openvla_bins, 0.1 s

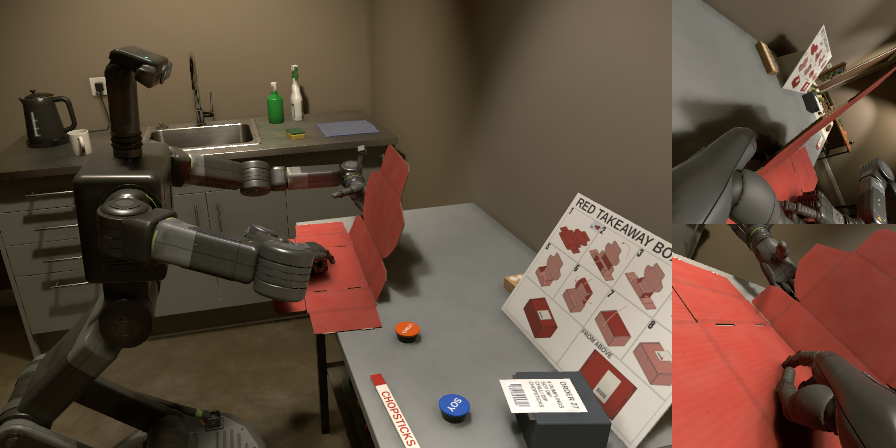R -49 135 1415, 29 78 55, 76 -54 36, 0, tips 32 78 94, 29 109 122, 5 40 64, -10 38 59, -22 37 54. L 50 -55 1526, -47 34 -81, -84 -45 30, 96, tips 15 12 123, 20 -102 126, 4 -106 125, -13 -107 122, -28 -105 102. Base. Camera 1530, -3 -92 -40

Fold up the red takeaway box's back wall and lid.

128 128 128 128 128 128 0 128 128 128 128 128 128 128 128 128 128 128 128 128 128 128 123 130 129 136 137 121 255 128 128 128 128 127 127 128 128 128 128 128 128 128 128 128 128 128 128
